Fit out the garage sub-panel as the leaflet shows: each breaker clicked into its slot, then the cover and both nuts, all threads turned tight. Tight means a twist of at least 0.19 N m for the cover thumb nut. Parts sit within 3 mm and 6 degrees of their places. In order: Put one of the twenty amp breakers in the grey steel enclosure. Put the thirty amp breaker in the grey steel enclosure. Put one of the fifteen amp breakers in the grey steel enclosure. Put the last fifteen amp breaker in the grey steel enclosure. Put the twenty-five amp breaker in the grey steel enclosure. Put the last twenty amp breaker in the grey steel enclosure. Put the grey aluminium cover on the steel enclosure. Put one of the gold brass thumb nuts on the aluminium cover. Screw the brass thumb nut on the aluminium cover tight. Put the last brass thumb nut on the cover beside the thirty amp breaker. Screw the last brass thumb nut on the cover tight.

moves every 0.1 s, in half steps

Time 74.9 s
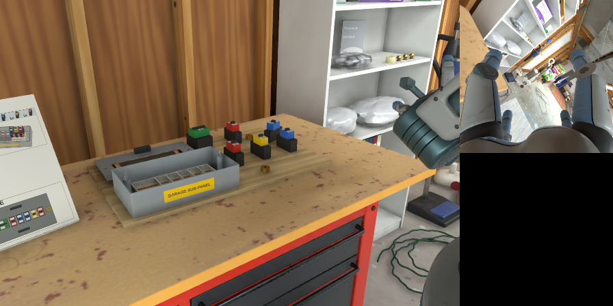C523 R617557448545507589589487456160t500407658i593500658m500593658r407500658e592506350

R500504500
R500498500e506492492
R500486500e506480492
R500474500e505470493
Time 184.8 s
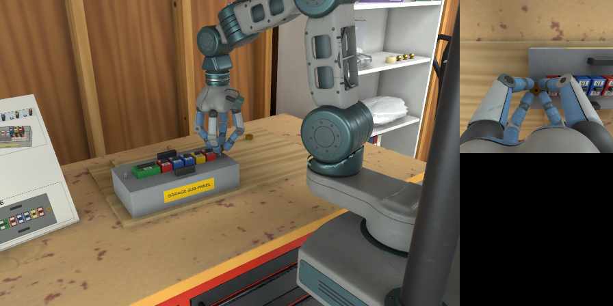C523 R495591483500600500403500524019t500481657i518500657m500519657r480500657e548500441

R500500500t500499500i499500500m500499500r499500500
Rt500498500i502500500m500502500r498500500
Rt500497500i503500500m500503500r497500500
hold
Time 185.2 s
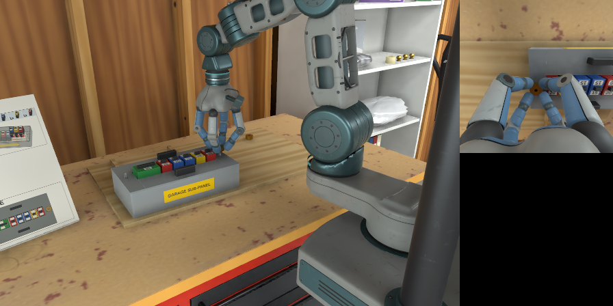C523 R495591483500600500403500524023t500478657i521500657m500521658r478500657e548500441

hold
Rm500502500
hold
R500502500
R500500500m500502500
R500492500500498500500
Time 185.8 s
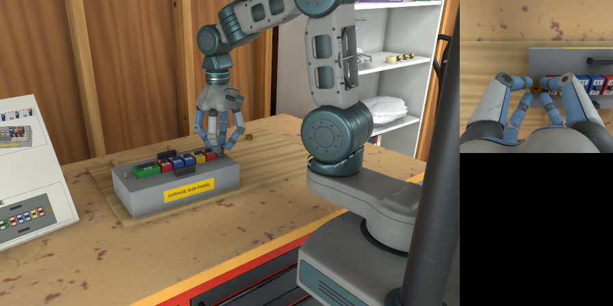C523 R495591483500600500403500523027t500477657i522500657m500523657r477500657e548500441

R500480500500496500500m500501500
R501480503500482500500t500499500i502500500m500501500r499500500
R502488501500458500500
R500496500500438500500i502500500m500501500
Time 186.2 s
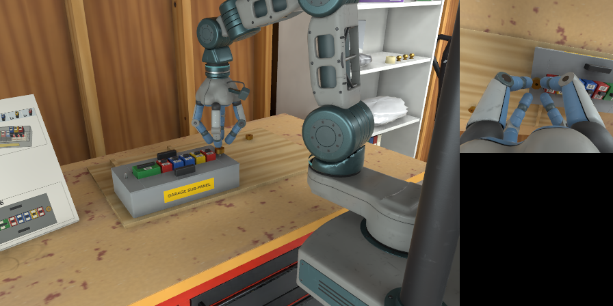C523 R496587483500600500400500502029t500476657i523500657m500524657r476500657e549500440

R500500500500422500500
R500502500500414500500
R500502500500410500500
R500502500500410500500
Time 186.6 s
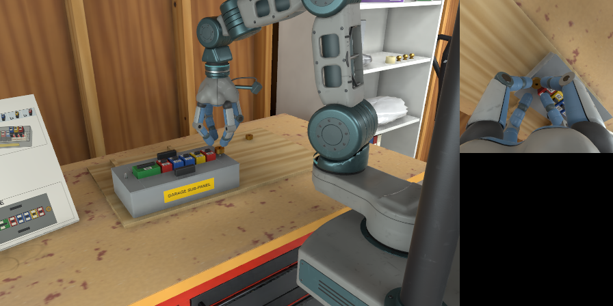C523 R495587483500600500414500449029t500476657i524500657m500524657r476500657e551500443

R500502500500412500500
R500504500500412500500
R500504500500410500500
R500502500500410500500
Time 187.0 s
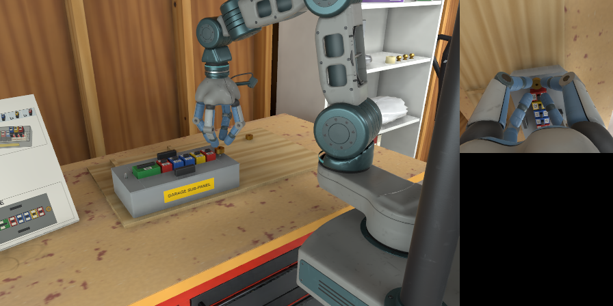C523 R495587483500600500463500407029t500476657i524500657m500524657r476500657e553501445

R502502501500412500500
R500502500500412500500
R500502500500414500500
R500502500500426500500
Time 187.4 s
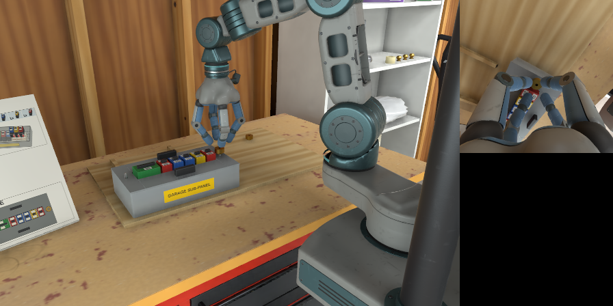C523 R495587483501600500534500406029t500476657i524500657m500524657r476500657e554501447

R500502500500446500500
R500502500500468500500
R500502500499486502500
hold
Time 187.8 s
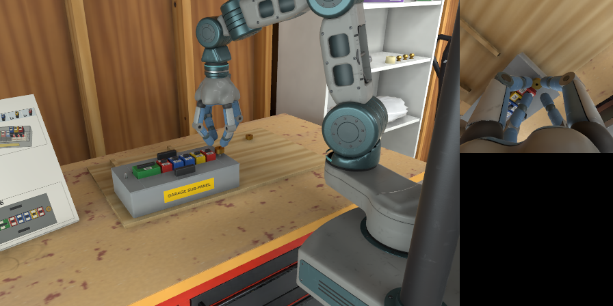C523 R495587483500600500553500415029t500476657i524500657m500524657r476500657e554501448

hold
hold
Rt500508501i492500501m500492501r508500501
Rt500512501
Ri492500500m500492500r508500500
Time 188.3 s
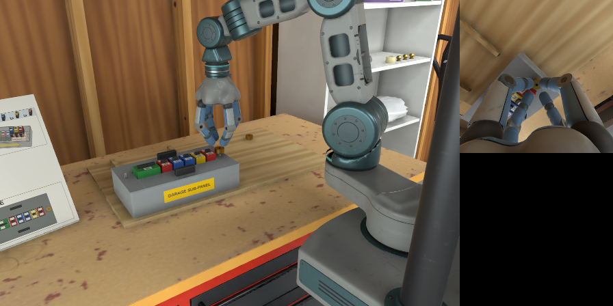C523 R495587483500600499553500415022t500480658i521500658m500521658r479500658e555501448

Ri492500499m500492499r508500499
hold
hold
hold
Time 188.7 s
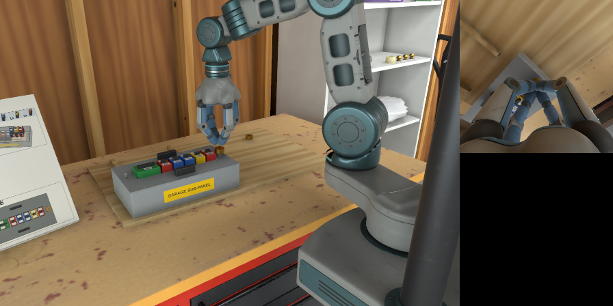C523 R495587483500600499553500415006t500488658i513500658m500513658r487500658e555501448

Ri499500500r501500500
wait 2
R500510500
R500518500
R500522500
R500520500500504500500
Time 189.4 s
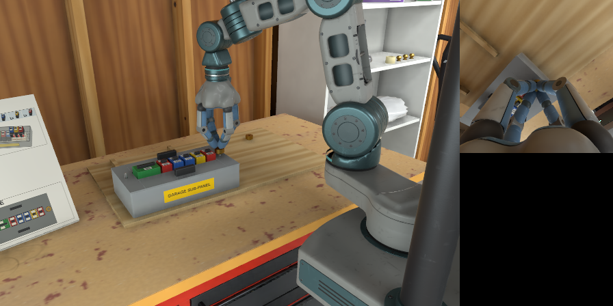C523 R495589483500600499553499415006t500488658i513500658m500513658r487500658e554501449

R500512500502524501500
R499510502502550501500
R499510502501582498500m500499501
R497510501501606498500m500499502
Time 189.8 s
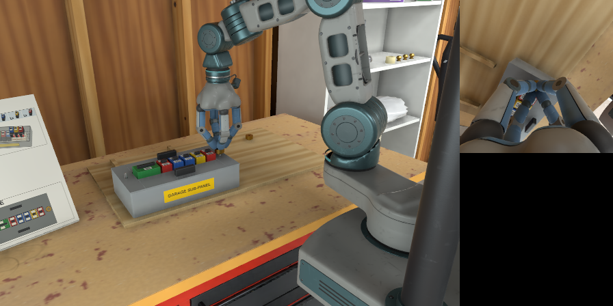C523 R496590483500600500520500402004t500488658i513500658m500511657r487500658e553501448

R497510501500616500500
R499510502500618500500m500501502
R499510502500620500500t500502499m500503502
R499512502501620498500m500504502
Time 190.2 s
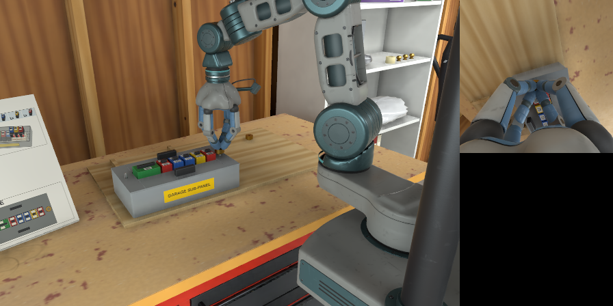C523 R496590483500600500439499420003t500487658i513500658m500510658r487500658e552501445

R499512502501620498500m500506501
R499512502501620498500t500503498m500507502
R499510502500620500500t500504497m500508502
R499510502500618500500m500509503
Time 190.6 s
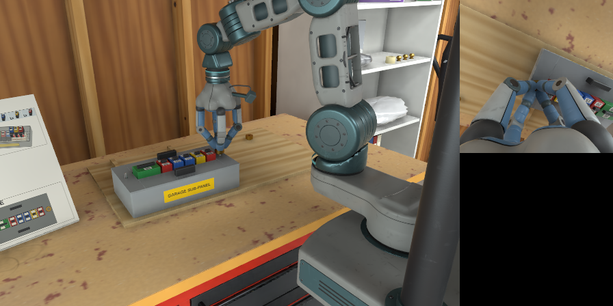C523 R496590483500600500400500496004t500488658i513500658m500511656r487500658e549500442

R499510502500618500500t500505497m500510504
R499508502501620498500i497500499m500509505r503500499
R497508501501620498500
R498510503500620500500
